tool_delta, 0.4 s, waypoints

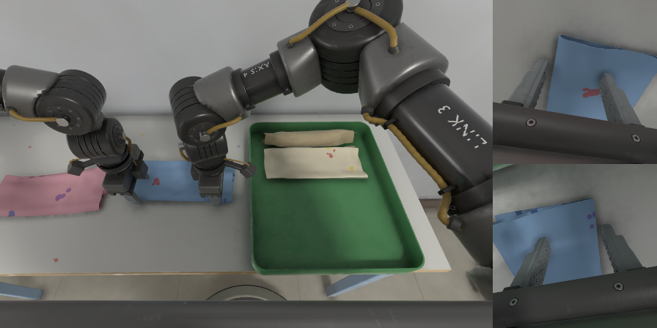R -75 541 298, 1 100 5, -1 5 -100, 62. L -274 542 302, 0 100 5, 1 -5 100, 63. Base. Head 0 55. Camera 567, 0 82 57, 100 0 0

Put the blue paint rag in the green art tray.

R500501510 L499500511500500500500 B500500500
